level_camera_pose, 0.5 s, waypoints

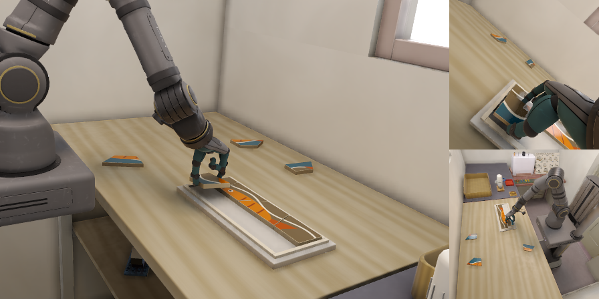R 0 384 926, -5 99 14, 83 -3 55, 31, tips 12 7 105, 13 64 105, 5 38 53. Base. Camera 431, 3 33 95, 100 -8 0
R500596482495599514583497555031t500500500i500500500m500500500 B500500500

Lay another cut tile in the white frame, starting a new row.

R500599482494599513583498555016t500514498i501486497
